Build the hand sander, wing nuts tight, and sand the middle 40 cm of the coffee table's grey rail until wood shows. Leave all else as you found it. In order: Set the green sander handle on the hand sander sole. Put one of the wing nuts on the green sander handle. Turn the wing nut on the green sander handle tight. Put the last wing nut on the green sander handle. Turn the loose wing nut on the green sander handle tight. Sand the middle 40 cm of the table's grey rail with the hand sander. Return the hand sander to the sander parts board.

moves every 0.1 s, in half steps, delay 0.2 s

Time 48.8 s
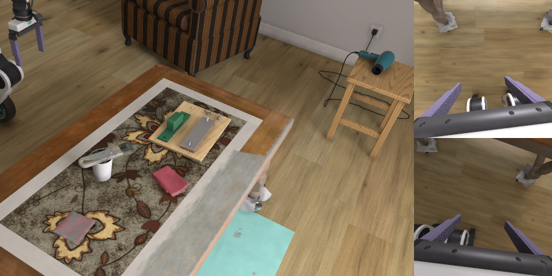C541 R313734546500600500466500406128e244659517 L344734620500600500466500406128e331672694

hold
B502500503
B509500510
B518500519
B527501528
B534501537
R503500501 L501500502 B542502545
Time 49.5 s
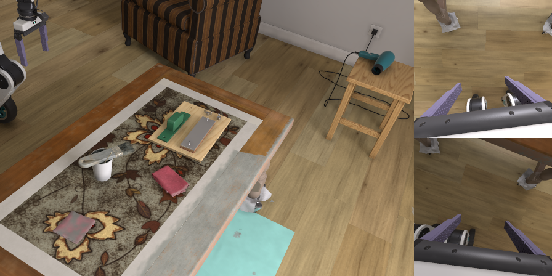C541 R325734547500600500471500404128e258659514 L352734623500600500471500404128e334673696

B548502553
L501502502 B554503559
B559503564
B563504568
B565505571
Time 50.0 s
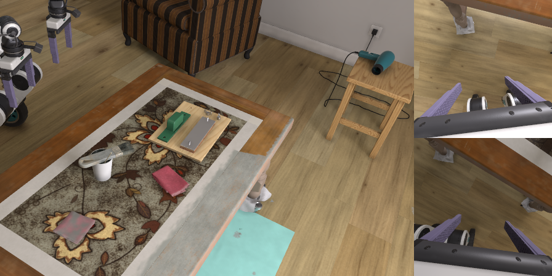C541 R370734558500600500492500400128e311659511 L380734638500600500492500400128e347672705

B567505573
B567505574
R501500502 B567504574
B565504571
B562504568
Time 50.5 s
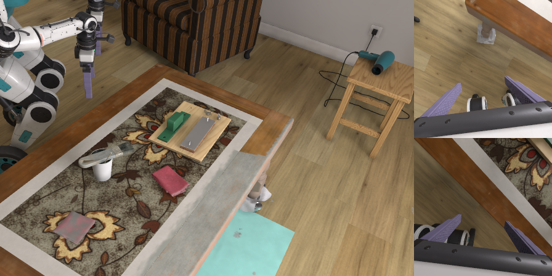C541 R424734586500600500520500402128e381659525 L411734666500600500520500402128e361672722

B559504564
B554503559
R499500498 B548502552
B541502545
B534502537
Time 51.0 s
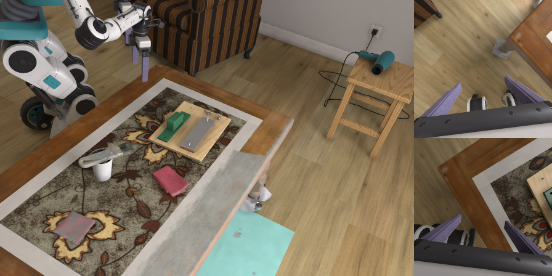C541 R463734622500600500543500410128e435659552 L431734696500600500543500410128e369672738

B526501529
B518500520
R499500498 B509500510
L501498497 B502500505
R499498498 B499500511
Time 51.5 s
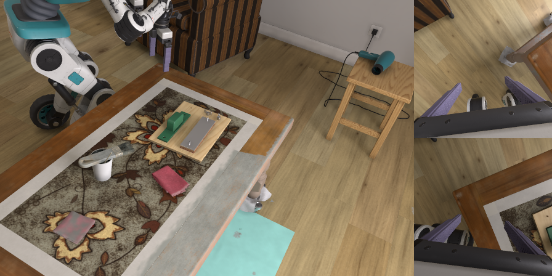C541 R476734639500600500552500415128e455659567 L437734710500600500552500415128e371672745

L500500500 B499500523
R501500502 B500500535
B500500546
B500500555
L498500501 B500500562
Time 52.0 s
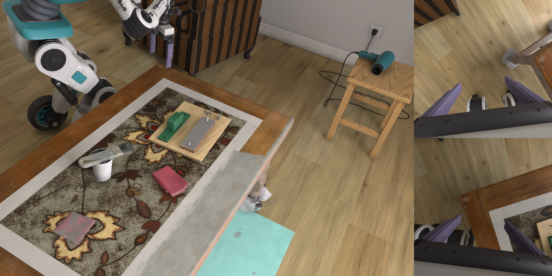C541 R476734650500600500561500420128e463659576 L430734716500600500561500420128e361673745

B500499568
R499500503 B500499573
L500500500 B499500575
R500500500 B499500574
B500500571
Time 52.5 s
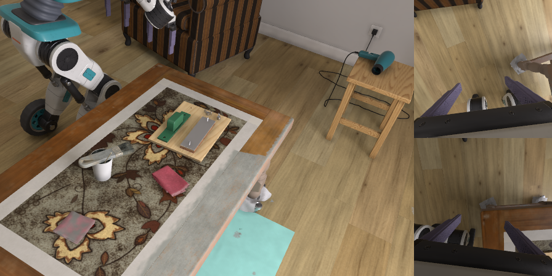C541 R471734680500600500580500439128e479659605 L410734731500600500580500439128e335673740

B500500568
B499500562
B499500554
B500500544
B500500534
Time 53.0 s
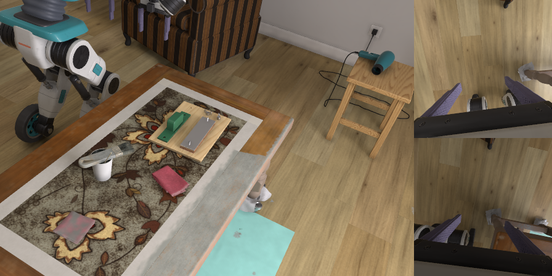C541 R460734705500600500592500461128e486659635 L387734739500600500592500461128e313673729

R502500499 B500500523
R501500497 L502500499 B500500511
R501500497 L503500501 B496500500
B485500493
B472500488
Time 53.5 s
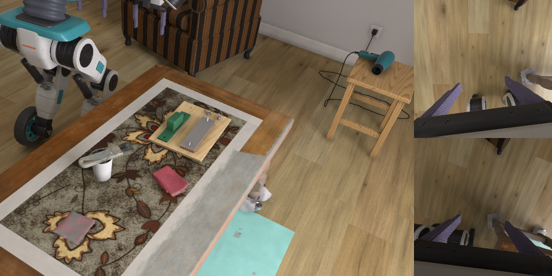C541 R456734711500600500595500468128e487659643 L381734740500600500595500468128e307673725

B461501484
B451501481
B444501478
L501498497 B440501476
B439502475
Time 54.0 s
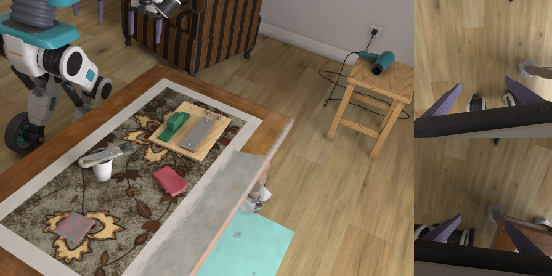C541 R452734683500600500593500462128e478659613 L379734717500600500593500462128e305672707

B440502476
B445501478
B452501481
B461501484
L499502503 B472500488
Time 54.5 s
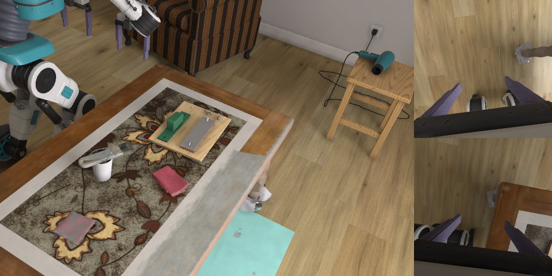C541 R443734645500600500589500454128e463659573 L373734686500600500589500454128e299673682

B485500494
hold
hold
L500500500
R500500500
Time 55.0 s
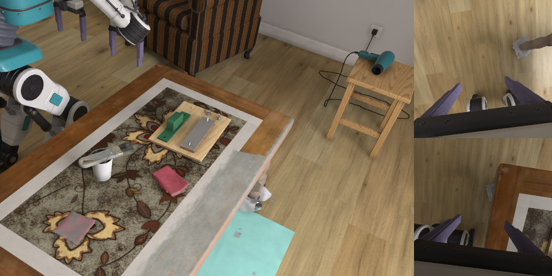C541 R440734636500600500588500452128e459659564 L371734679500600500588500452128e297673676

hold
hold
R514478483
R528454464
R540436449
R548426438
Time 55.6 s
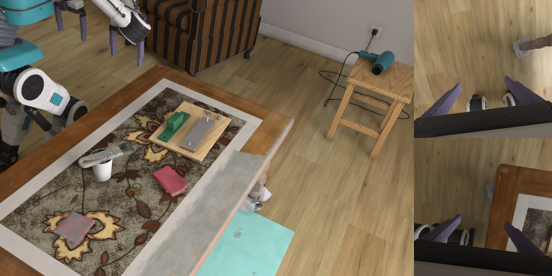C541 R442730634500600500588500452128e461654560 L372734679500600500588500452128e297673676

R552418433
R554416432
R554418432
R553420430
R557424428498498501500e482312462
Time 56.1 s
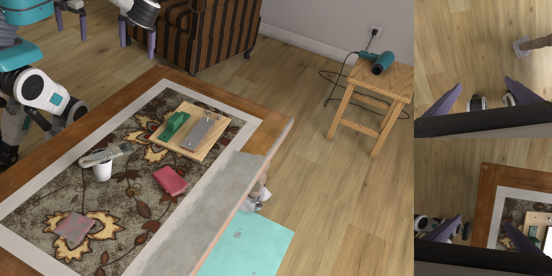C541 R456709616500600501588500452128e469621542 L372734678500600500588500452128e297673676

R563428423e457330466
R569432417500498500500e440362464
R569438413500496500500e435398464
R571446412497496499500e440432464
R571454409497494499500
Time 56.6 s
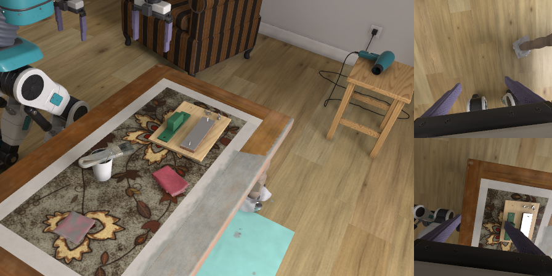C541 R473688595500600501589500454128e457579531 L371734678500600500588500452128e297672676

R571458409498494501500
R570460410498494501500
R566464416497492499500
R559468425499494498500
R548474438499496498500
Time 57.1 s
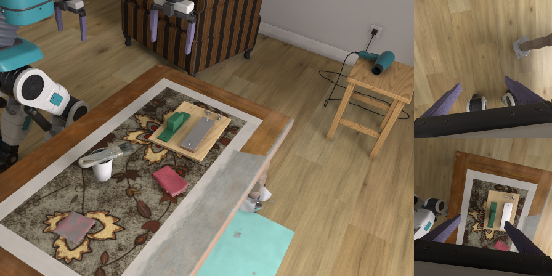C541 R493676570499600501591501458128e445572523 L372734678500600500588500452128e297673676

R538480452497496499500
R522488472
hold
R502500499
hold
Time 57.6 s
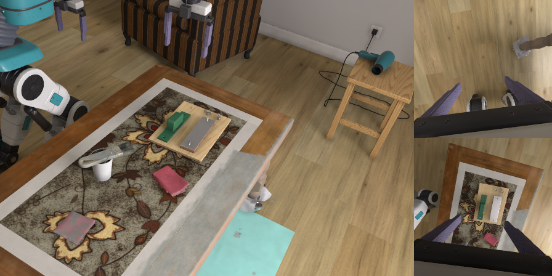C541 R503670557500600500592500462128e444573521 L372734678500600500588500452128e297673676

hold
R500506500 L500504500
R500514500e498510501 L500514500e500514500
R500524500e498522501 L500524500e500526500
R500530500e497532499 L500530500e500534500
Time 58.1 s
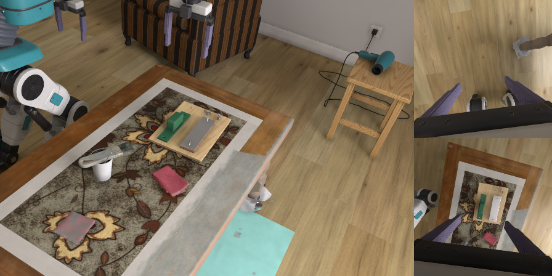C541 R503671557500600500592500462128e444574521 L371735678500600500588500452128e297674676

R500538500e499538498 L500538500e500538500
R500548500e502544499 L500548500e499542498
R501550502e503544501 L500550500e499542498
R500546500e500542500 L500546500e500542500
R500540500e499540498 L500542500e500542500
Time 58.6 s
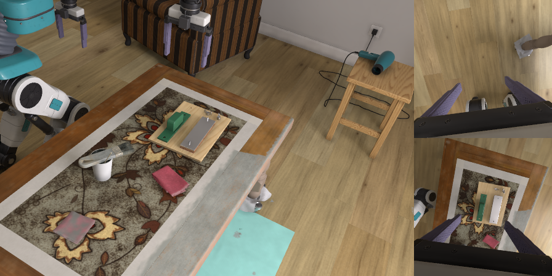C541 R503682557500600500592500462128e445585521 L371746678500600500588500452128e297684676

R500538500e499540498 L500540500e500540500
R500540500e500538500 L500540500e500540500
R500538500e498538501 L500538500e500540500
R500538500e499540498 L500538500e500540500
R500538500e499540498 L500538500e500538500
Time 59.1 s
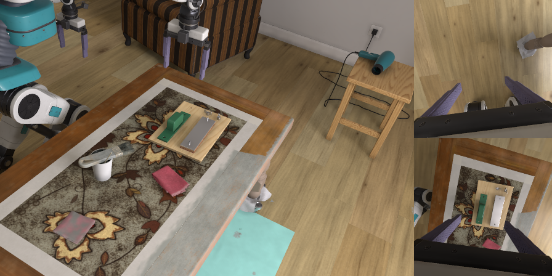C541 R503694557500600500592500462128e445597522 L372758678500600500588500452128e297696676

R500542500e500538500 L500540500e500538500
R500540500e500538500 L500540500e500538500
R500536500e498538501 L500536500e500538500
R500536500e498538501 L500538500e500540500
R500538500e498540501 L500540500e500540500
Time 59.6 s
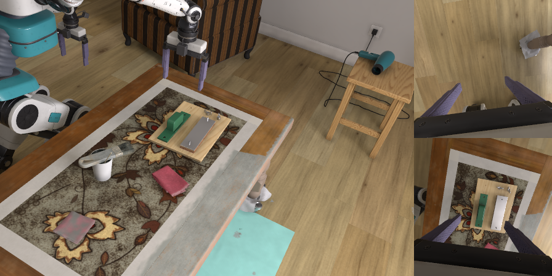C541 R503705557500600500592500462128e445608521 L372769678500600500588500452128e297707676

R500540500e499540498 L500540500e500540500
R500538500e500540500 L500538500e500538500
R500540500e500538500 L500538500e500538500
R500540500e500538500 L500538500e500538500
R500538500e500538500 L498536501e500538500
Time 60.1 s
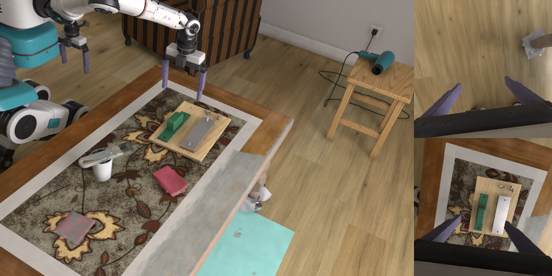C541 R503716557500600500592500462128e445619521 L372780678500600500588500452128e297718676

R500536500e498538501 L498536501e500538500
R500534500e497538499 L500536500e500538500
R500530500e497536499 L500532500e501538502
R500522500e496530500 L500522500e502532504
R500512500 L500512500e501518502
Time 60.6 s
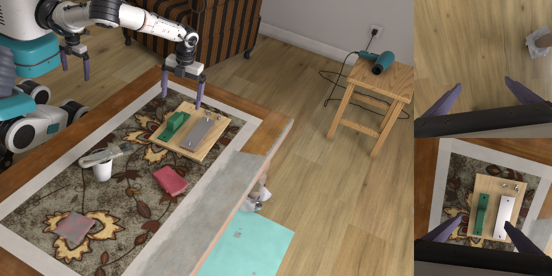C541 R503726557500600500592500462128e444629521 L371790678500600500588500452128e296729676

hold
hold
hold
hold
hold
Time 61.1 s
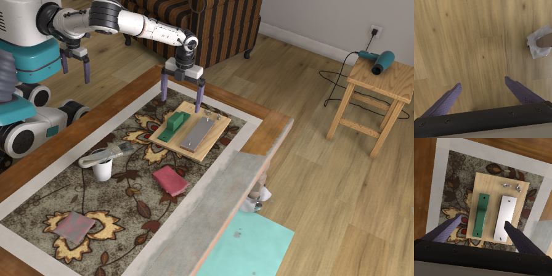C541 R503728557500600500592500462128e444631521 L371792678500600500588500452128e297731676

R492528493502502499460
R485556485502504499460
R485566485500504500460
R488566491500504500500
R493556495500502500460
R497542499500500500462
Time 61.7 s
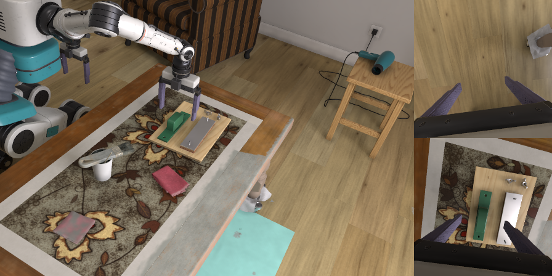C541 R500740555500600500591500459103e446634521 L371792678500600500588500452128e297731676

R501522497
R499506498
hold
R501498502500500500460
R500500500500500500460
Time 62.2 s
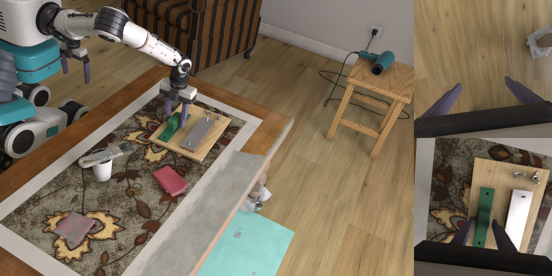C541 R500748554500600500591500459054e448636521 L371792678500600500588500452128e297731676

R500500500500500500467
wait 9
R501502502
hold
hold
R500470500
R505440497
R526438488
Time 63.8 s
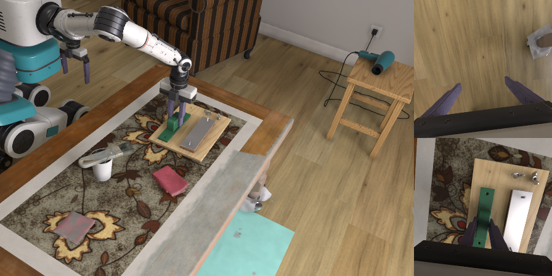C541 R500747554500600500591500459031e447635521 L371792678500600500588500452128e296731676

R551458481501498502500
R568482475
R572500473499498498500
R562510476
R545510482
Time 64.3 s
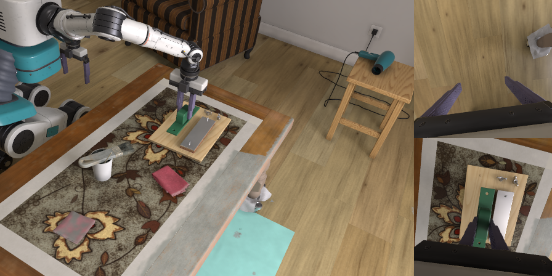C541 R512735550499600501592501460031e450639522 L371792678500600500588500452128e297731676

R525506491
hold
R500500500500500500500
hold
R500500500
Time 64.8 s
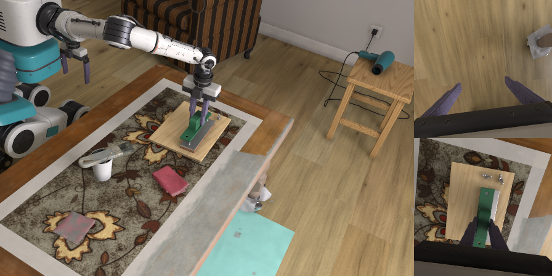C541 R520737547500600500592500460031e453643524 L371792678500600500588500452128e296731676

hold
R505500497
R510502497
R510502497
R510502497
R510502497
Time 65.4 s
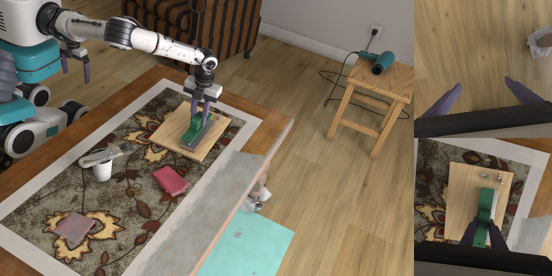C541 R521738546500600501592500460031e454644524 L371792678500600500588500452128e297731676

R507506496
R505508497
R504508498
R500510500
R500510500
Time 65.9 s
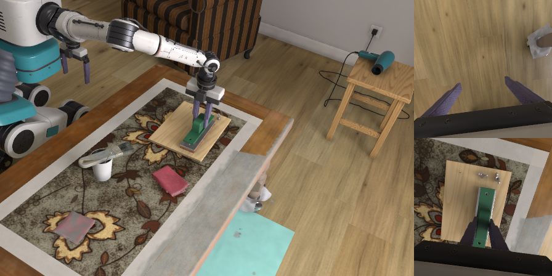C541 R523740545500600501592500460031e456646525 L371792678500600500588500452128e297731676

R500514500
R500512500
R500510500
R500510500
R500508500
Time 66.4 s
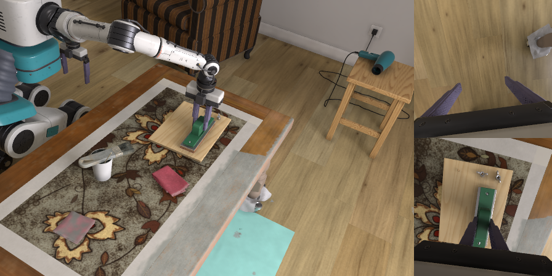C541 R523743545500600500592500460031e456647525 L371792678500600500588500452128e296731676

hold
hold
R500504500500498500515
hold
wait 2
R498502501500500500500
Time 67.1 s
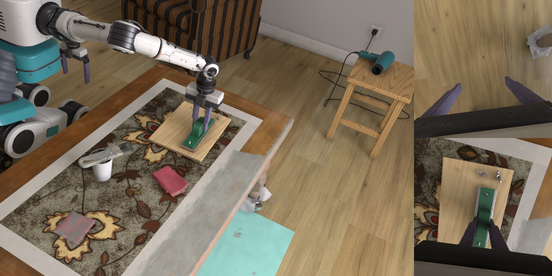C541 R523744545500600500592500461041e457647525 L371792678500600500588500452128e296731676

hold
R500494500
R502478499
R504458503500498500486
R508438511500496500500e495482503
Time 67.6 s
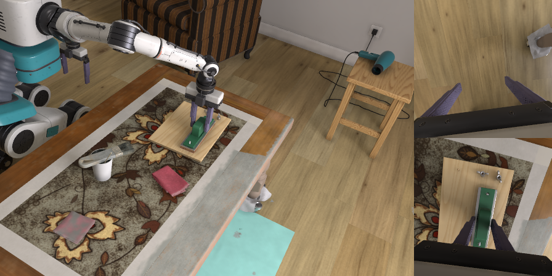C541 R523742545500600500592500461046e456647525 L371792678500600500588500452128e297731676

R521438530500488500500e509494513
R540464558500478500500e534528529
R555492577500470500500
R557502581500468500500
R553504574500470500500
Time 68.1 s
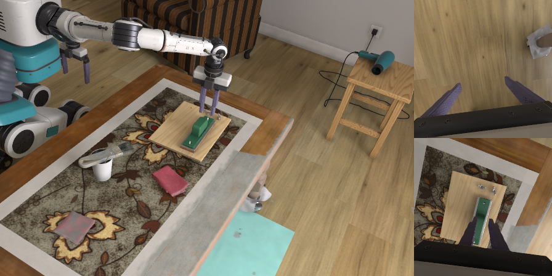C541 R532730557500600500597500476032e462651531 L371792678500600500588500452128e297731676

R545522562500472500500
R536540551500474500500e525592568
R524544537499478498500e516548551
R514538522498484496500
R507526508499490498500
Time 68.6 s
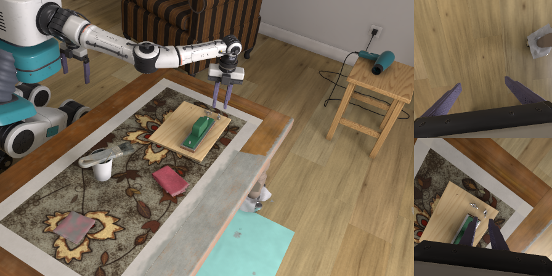C541 R542737573499600501600501501032e472676548 L371792678500600500588500452128e297731676

hold
R503498501
hold
hold
R501518502500500500487
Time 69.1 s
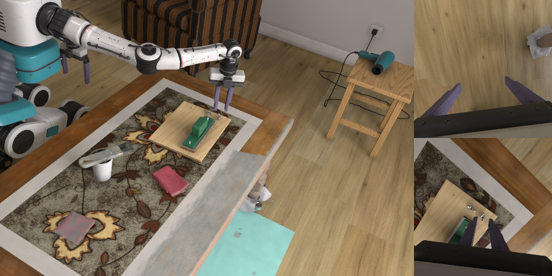C541 R543740574500600500600500506032e472677549 L371792678500600500588500452128e297731676

R501532502
R499536503
R500530500
R500522500
R500514500
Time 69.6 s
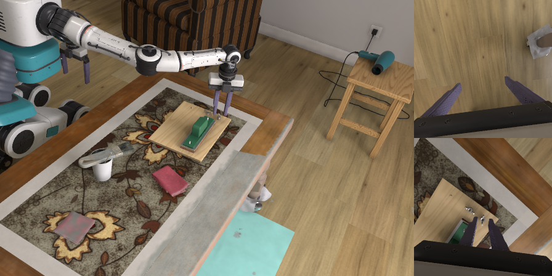C541 R543747574500600500600500506019e472680550 L371792678500600500588500452128e297731676

hold
hold
R500500500500500500481
hold
hold
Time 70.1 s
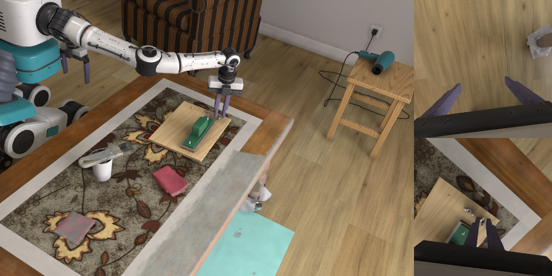C541 R543749574500600500600500506004e472680550 L371792678500600500588500452128e297731676

hold
hold
hold
R500480500
R498460496
R484440488
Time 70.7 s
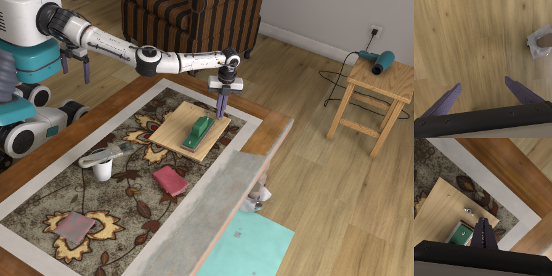C541 R543748574500600500600500506003e472680550 L371792678500600500588500452128e297731676

R469428480502496499500
R462422475502476499500
R461430478501452502500
R465458482501430502500
R473486483501420502500
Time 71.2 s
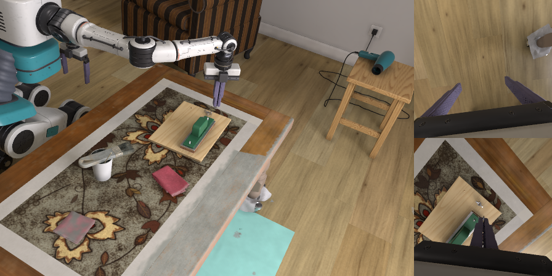C541 R536729569501600500597499525003e467661537 L371792678500600500588500452128e297731676

R475500484500430500500
R480502488500446500500
R489500492500470500500
hold
hold
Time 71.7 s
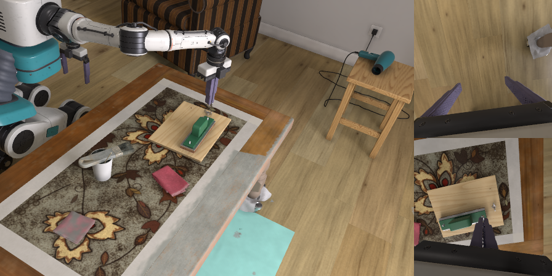C541 R530727565500600501569499573003e463652532 L371792678500600500588500452128e297731676

R507520496500500500500
R510542493
R506552494
R504548498
R503538501
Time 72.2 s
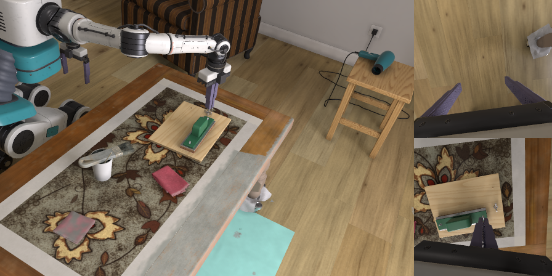C541 R531735564500600501568500573003e464655532 L371792678500600500588500452128e297731676

R500528500
R500518500
R500514500
hold
hold
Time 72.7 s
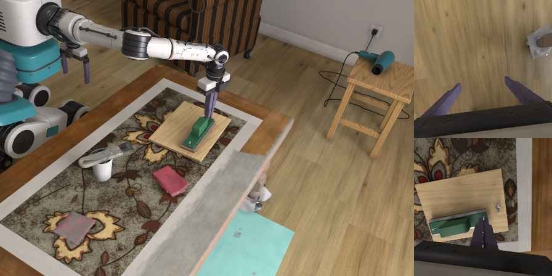C541 R531741564500600500569500573003e465657533 L371792678500600500588500452128e297731676

hold
R501504502500548500500
R502504504500594500500
R502504504501610502500
R502504504501612502500
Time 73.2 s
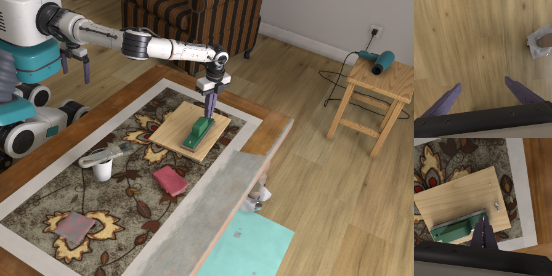C541 R531742564500600500589500545003e465657533 L371792678500600500588500452128e297731676

R501504502500612500500
R501504502500612500500
R501504502501612502500
R501504502501612502500
R501504502500612500500
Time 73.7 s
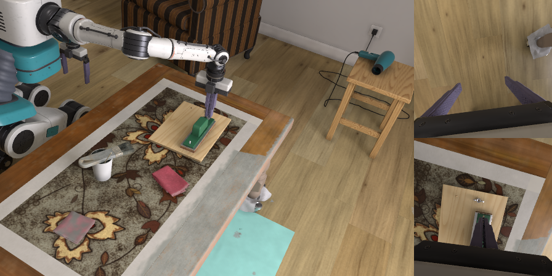C541 R532742564500600500583500444003e465657534 L371792678500600500588500452128e297731676

R503504501500612500500
R502504499500612500500
R500504500502612499500
R500504500500612500500
R500504500501614502500
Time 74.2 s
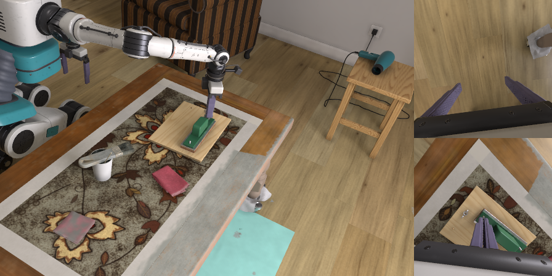C541 R532742564500600500491500400003e465656534 L371792678500600500588500452128e297731676

R500504500500614500500
R500504500500612500510e500488504
R500504500501612502500
R498502501501612502500
R498502501500612500500
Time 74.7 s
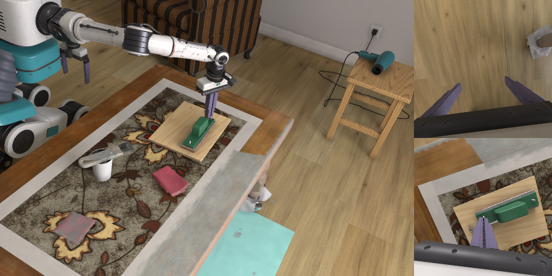C541 R532742564500600500408500461006e466654535 L371792678500600500588500452128e296731676

R500500500500612500500
R500500500500612500497
R500498500500594500500
R500492500500514500509
R501486502500428500500
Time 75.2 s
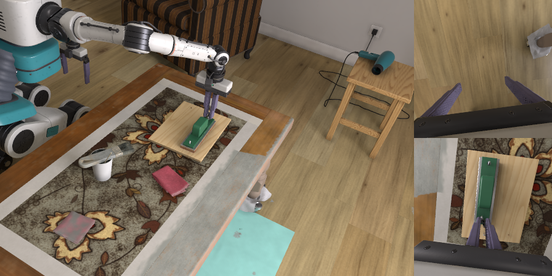C541 R531743564500600500419500558014e466652536 L371792678500600500588500452128e296731676

R501486502500392500500
R500490500500386500500
R500496500500384500500
R500500500500384500500
R500500500502384499500
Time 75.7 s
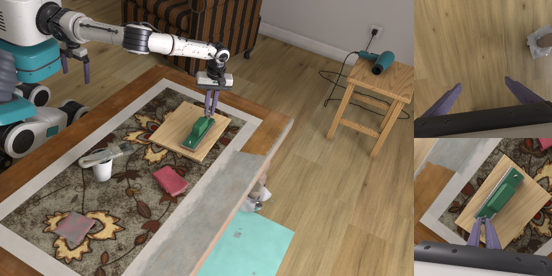C541 R532740564500600500404500471013e465653535 L371792678500600500588500452128e297731676

R500500500502384499500
R500500500499384498500
R499500498499386498500
R498500501500386500500
R498500501500384500500
